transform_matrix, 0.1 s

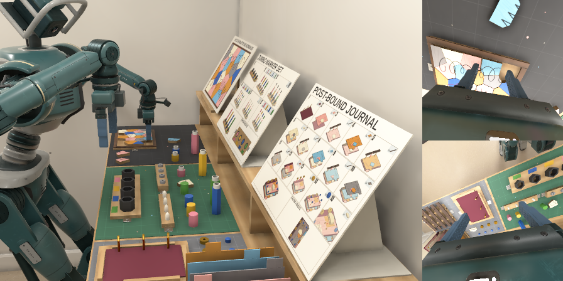R 311 -332 290, 1 0 -100, 0 100 0, 110. L 315 458 44, -2 11 -99, 14 -98 -12, 60. Base. Camera 550 -1457 652, 2 95 -31, 100 -1 2
right matrix: -1.000 0.000 0.011 0.311 0.000 1.000 -0.004 -0.332 -0.011 -0.004 -1.000 0.290; gripper: 0.110
left matrix: 0.989 0.144 -0.022 0.315 0.146 -0.983 0.113 0.458 -0.005 -0.115 -0.993 0.044; gripper: 0.060
base: 0.000 0.000 0.000

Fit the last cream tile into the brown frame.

right matrix: -1.000 0.000 0.011 0.311 0.000 1.000 -0.004 -0.331 -0.011 -0.004 -1.000 0.290
left matrix: 0.998 0.058 -0.012 0.327 0.059 -0.993 0.106 0.427 -0.005 -0.106 -0.994 0.054
